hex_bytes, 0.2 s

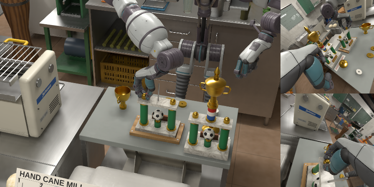R 26 1079 1488, -1 100 0, -71 0 70, 15, tips 22 41 153, 34 77 154, 9 76 154. L 461 989 1509, 1 100 0, 72 -1 69, 29, tips 24 -24 133, 24 -92 135, 9 -54 93. Base. Camera 1273, 0 58 81, 100 0 0

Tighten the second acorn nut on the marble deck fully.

800800800800800800FFF8017AA82080A82580F802828810800800800800800800BFE800800800800800800800800800800800800
